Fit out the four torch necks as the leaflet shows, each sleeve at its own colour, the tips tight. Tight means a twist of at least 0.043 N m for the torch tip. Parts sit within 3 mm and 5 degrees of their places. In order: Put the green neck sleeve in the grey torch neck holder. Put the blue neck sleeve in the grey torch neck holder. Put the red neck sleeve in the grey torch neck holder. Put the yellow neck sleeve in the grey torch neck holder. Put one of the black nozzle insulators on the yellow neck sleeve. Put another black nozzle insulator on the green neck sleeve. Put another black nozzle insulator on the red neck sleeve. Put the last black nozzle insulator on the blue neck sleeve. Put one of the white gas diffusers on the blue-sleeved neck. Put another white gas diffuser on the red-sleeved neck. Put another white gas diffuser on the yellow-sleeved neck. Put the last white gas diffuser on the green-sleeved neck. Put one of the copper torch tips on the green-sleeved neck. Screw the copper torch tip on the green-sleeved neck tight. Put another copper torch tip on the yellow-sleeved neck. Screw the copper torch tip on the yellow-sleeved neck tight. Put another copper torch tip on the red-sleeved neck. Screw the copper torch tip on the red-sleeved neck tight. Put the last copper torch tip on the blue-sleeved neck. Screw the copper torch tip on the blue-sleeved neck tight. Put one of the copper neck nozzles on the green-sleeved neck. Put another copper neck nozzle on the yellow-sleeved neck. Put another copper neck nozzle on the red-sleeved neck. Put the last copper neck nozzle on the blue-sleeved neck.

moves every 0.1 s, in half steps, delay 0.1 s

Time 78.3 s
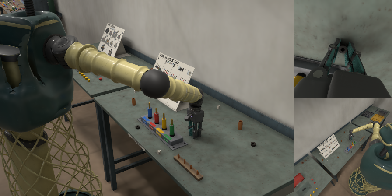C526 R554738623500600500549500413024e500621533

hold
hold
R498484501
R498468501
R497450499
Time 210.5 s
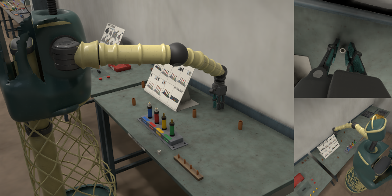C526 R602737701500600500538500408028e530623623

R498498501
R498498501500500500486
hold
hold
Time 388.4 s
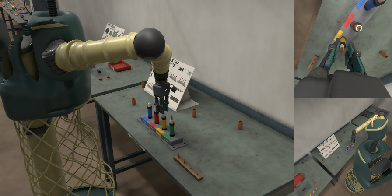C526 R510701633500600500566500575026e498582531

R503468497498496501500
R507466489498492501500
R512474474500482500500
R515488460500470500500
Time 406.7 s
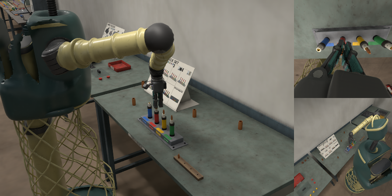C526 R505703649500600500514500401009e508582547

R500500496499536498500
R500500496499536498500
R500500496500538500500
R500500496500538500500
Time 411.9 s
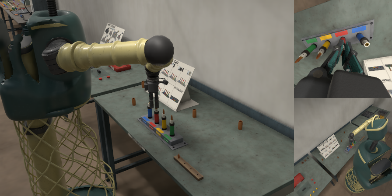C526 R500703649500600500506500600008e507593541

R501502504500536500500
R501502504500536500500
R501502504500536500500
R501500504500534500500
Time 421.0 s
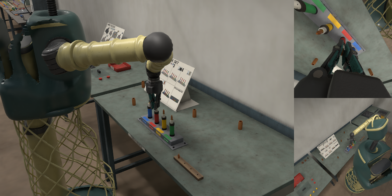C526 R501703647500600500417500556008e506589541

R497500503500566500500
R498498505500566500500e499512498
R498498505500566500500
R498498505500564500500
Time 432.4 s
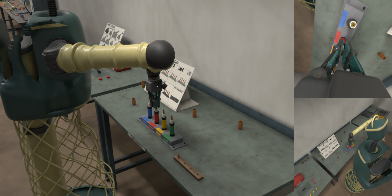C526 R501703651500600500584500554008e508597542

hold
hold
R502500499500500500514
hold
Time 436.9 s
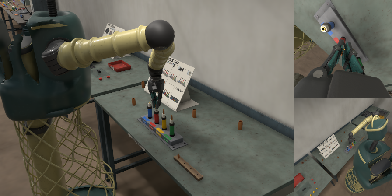C526 R504703651499600500591500459008e509580551

hold
R502500499500510500500
R504500499500522500500
R504500499499532498500e500508494
R504500499499542498500
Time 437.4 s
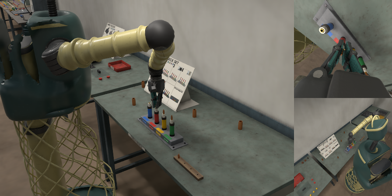C526 R504703651499600500586500449008e509580551

R505500496500554500500
R505500496500562500500
R504500494500566500500
R504500494500566500500
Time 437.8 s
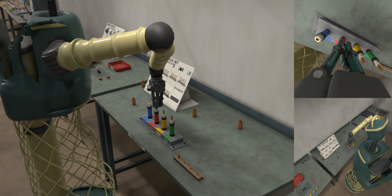C526 R505703650499600500557500418008e508581549

R504500494497566499500e499508492
R504500494497566499500
R502500493500566500500
R502500493500566500500
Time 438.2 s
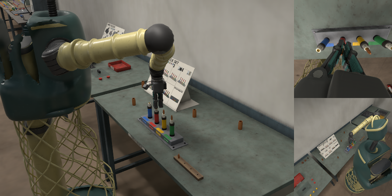C526 R505703649499600500510500401008e508583547

R502500493500566500500
R500500494499566498500e498508490
R500500494497566499500
R500500494500564500500
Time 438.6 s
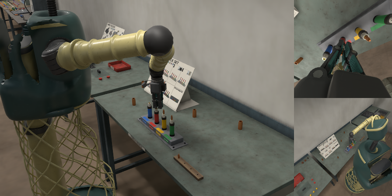C526 R505703648500600500460500408008e507584545

R498500494500564500500
R496500495500566500500
R496500495498566501500e497508492
R496500495498566501500
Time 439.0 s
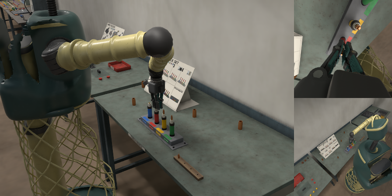C526 R504703647500600500421500438008e506585543

R495500498500566500500
R495500498500566500500
R495500498500566500500e500510494
R494500500498566501500
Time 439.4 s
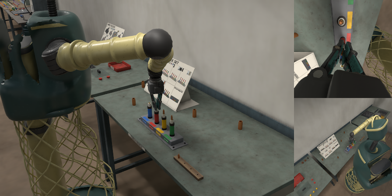C526 R503703646500600500401500485008e506586542

R494500500498564501500
R494500500500564500500e498510494
R494500500500566500500
R494500502500566500500
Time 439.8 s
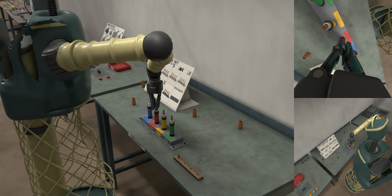C526 R502703646500600500406500534008e506588541

R494500502500564500500
R495500504500564500500e501512497
R495500504500566500500
R497500503500566500500
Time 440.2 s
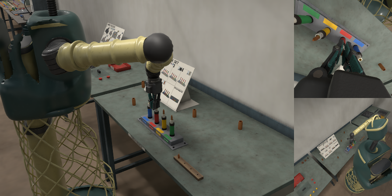C526 R500704647500600500434500575008e506590541

R498500505498566501500
R498500505498566501500e503512501
R498500505500566500500
R500500504500564500500
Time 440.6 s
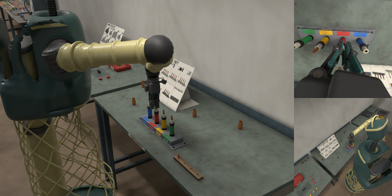C526 R500704648500600500479500598008e507592541

R500500506500564500500
R502500506500562500500e502512499
R501500504500548500500
R501500502499530498500
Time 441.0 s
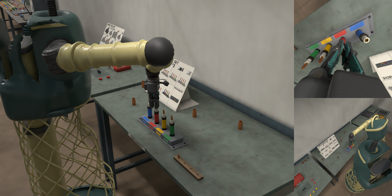C526 R500704650499600500526500597008e507594541

R501500502499522498500
R503500501500522500500
R503500501500522500500
R503500501500524500500
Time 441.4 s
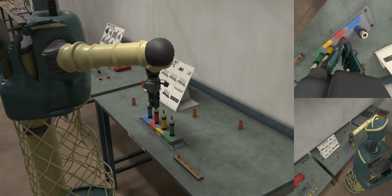C526 R500704650500600500544500590008e508594541

R503500503500540500500
R504500505499554498500e502512499
R506500504499554498500
R505500502500546500500
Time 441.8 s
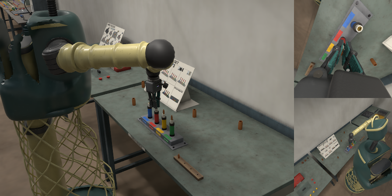C526 R501704651500600500571500571008e508596542

R505500502500536500500
R503500501500526500500
hold
R502500499500504500500
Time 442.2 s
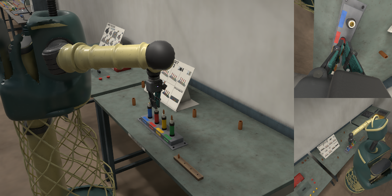C526 R501704651500600500586500551008e508597541

hold
hold
R502500499499498498514
hold
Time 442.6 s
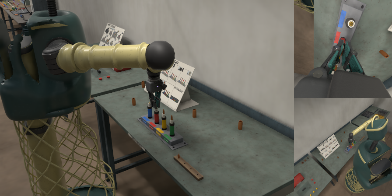C526 R501704651500600500586500550008e508597541

hold
hold
R498500501500496500500
R496500501500484500500
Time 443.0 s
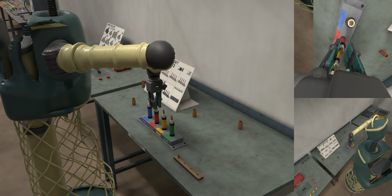C526 R502704651500600500586500551023e508597541

R496498500500466500500
R495498498500446500500
R494498496500428500500e497494499
R494500496500416500500
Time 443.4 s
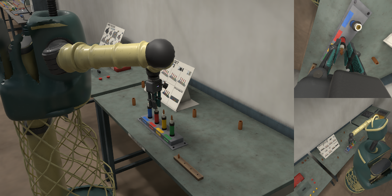C526 R501703651500600500565500576023e508595542

R495500493500408500500
R497500492500402500500e497488497
R499500492498402501500
R501500491498404501500
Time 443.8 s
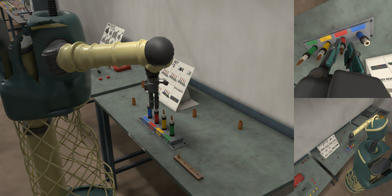C526 R500704649500600500499500600023e507593541

R503500490500402500500e495490493
R504498492501402502500
R504498494500402500500
R507498495500402500500e496488500
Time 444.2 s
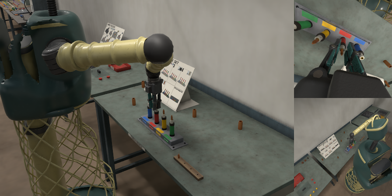C526 R501703647500600500431500573023e507590541

R507500495500404500500
R509500497500404500500
R510498498500402500500e501488504
R509500501500402500500
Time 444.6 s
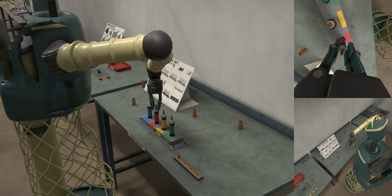C526 R503703646500600500400500506023e506587541

R508502504500402500500
R508500505500402500500e504492511
R509498507500402500500
R507500508500404500500e502494512
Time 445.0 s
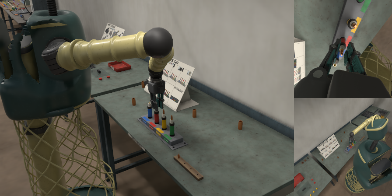C526 R505703647500600500423500436023e506585543

R503500509500402500500
R503498509500400500500
R502498510500398500500e506492515
R498500511500398500500
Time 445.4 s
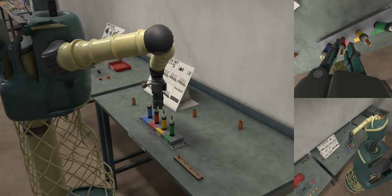C526 R506703648500600500489500401023e507583546

R497500510500398500500
R496500508500398500500e505494513
R495500508500402500503
R492500507500410500500
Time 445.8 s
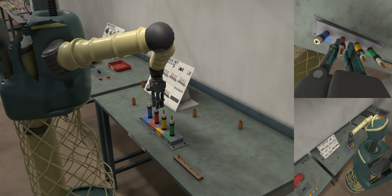C526 R505704650500600500562500422023e508581549

R493500505500424500491e501496508
R495498504500446500500
R496498501500466500490
R498500501500480500500
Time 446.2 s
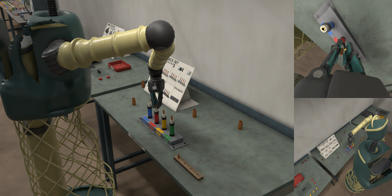C526 R504704651500600500593500462016e509580551

R499500503500488500485
R499500503500494500500
hold
hold
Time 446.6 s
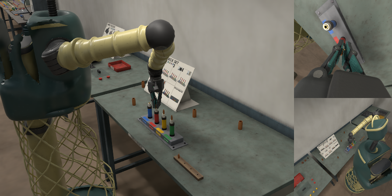C526 R504704651500600500595500470008e509580551

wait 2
R502498499500510500500
R502498499500520500500
R504498499499532498500
R504498499499542498500e500506494
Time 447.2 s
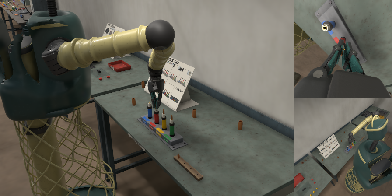C526 R504704651499600500593501463008e509580551

R504498499500552500500
R505500496500562500500
R505500496500564500500
R505500496500564500500
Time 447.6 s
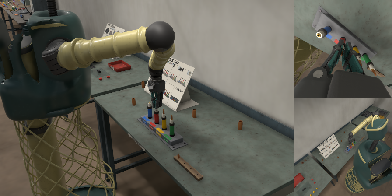C526 R505704651500600500571500430008e509581550

R502498495500564500500e497508491
R502498495499564498500
R502500495500564500500
R502500495500564500500
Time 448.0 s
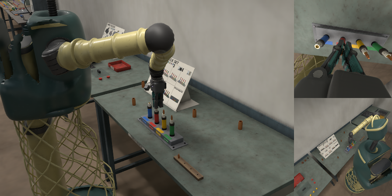C526 R505704649500600500529500404008e508582548

R502500493498566501500e497508491
R500500494498566501500
R500498494500564500500
R498498494499564498500
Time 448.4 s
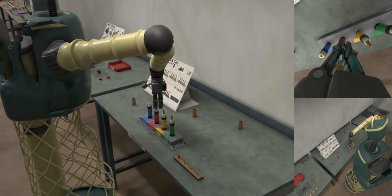C526 R505704648499600500479500402008e507583546

R498498494499564498500e498508490
R496498495500564500500
R496498495500564500500
R496498495500564500500
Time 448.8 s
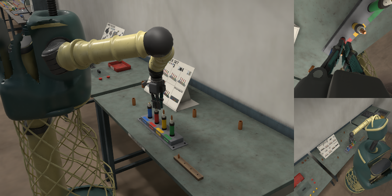C526 R505704647500600500435500424008e507585544

R496498495498566501500
R495500498498566501500e497510492
R495500498500564500500
R495498498500564500500
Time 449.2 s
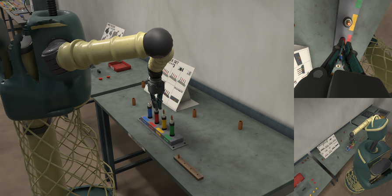C526 R503704646500600500406500465008e506586542

R494498500500564500500
R494498500500564500500
R494498500500566500500e502512493
R494498502500566500500
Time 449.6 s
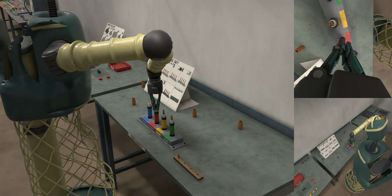C526 R502704646500600500401500513008e506587541

R494498502500564500500
R495498504500564500500
R495498504500564500500
R495498504500564500500e499512496
